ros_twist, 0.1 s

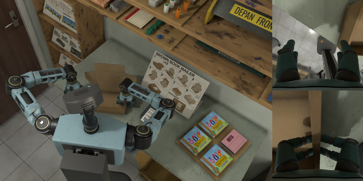R 472 -104 25, 0 0 -100, 3 -100 0, 3, tips 19 -10 107, 19 9 107, -19 9 108, -19 -10 108. L 444 226 120, 0 0 -100, 3 -100 0, 112, tips 19 66 131, 19 -67 132, -19 -66 131, -19 66 131. Base. Camera -477 -231 1541, 58 4 -82, 12 -99 4

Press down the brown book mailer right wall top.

right_twist: {linear: {x: 0.004, y: -0.002, z: -0.002}, angular: {x: 0.00, y: 0.00, z: 0.00}}
right_gripper: {position: 0.000}
right_thumb: {thumb_x: 0.000, thumb_y: 0.000, thumb_z: 0.000}
right_index: {index_x: 0.000, index_y: 0.000, index_z: 0.000}
right_middle: {middle_x: 0.000, middle_y: 0.000, middle_z: 0.000}
right_ring: {ring_x: 0.000, ring_y: 0.000, ring_z: 0.000}
left_twist: {linear: {x: 0.003, y: -0.004, z: 0.000}, angular: {x: 0.00, y: 0.00, z: 0.00}}
left_gripper: {position: 0.112}
left_thumb: {thumb_x: 0.000, thumb_y: 0.000, thumb_z: 0.000}
left_index: {index_x: 0.000, index_y: 0.000, index_z: 0.000}
left_middle: {middle_x: 0.000, middle_y: 0.000, middle_z: 0.000}
left_ring: {ring_x: 0.000, ring_y: 0.000, ring_z: 0.000}
cmd_vel: {linear: {x: -0.004, y: -0.185}, angular: {z: 0.21}}
